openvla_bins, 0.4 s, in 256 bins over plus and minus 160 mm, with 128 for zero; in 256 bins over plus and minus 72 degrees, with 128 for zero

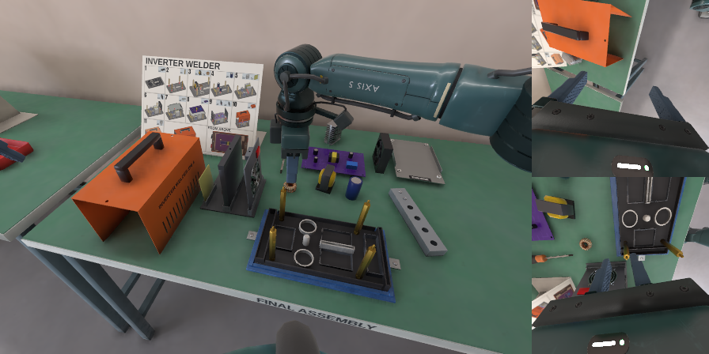R 54 -14 526, 1 74 67, -6 67 -74, 34. L -377 22 328, 6 41 91, -26 89 -38, 110. Base. Head 6 41. Camera 1297, 0 -76 -65

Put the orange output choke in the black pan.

156 116 157 137 100 92 116 128 128 128 128 128 128 255 128 128 128 128 128
